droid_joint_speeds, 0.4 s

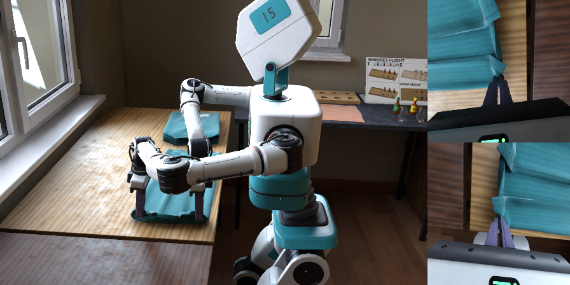R joints 97 -4 -108 102 -85 73 -75, 302 64 819, -1 -5 -100, -2 -100 5, 6. L joints 84 22 -95 87 81 -78 -115, 509 63 819, 10 -5 -99, 2 100 -5, 6. Torso joints 321. Base. Camera 182 1360 1651, 5 -92 -39, -100 -7 2

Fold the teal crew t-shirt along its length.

[0.19, 0.26, 0.16, 0.29, 0.14, 0.12, 0.00, 0.95, 0.14, -0.19, 0.11, -0.07, 0.11, -0.19, 0.09, 0.95, 0.000, 0.000, 0.000, 0.000]
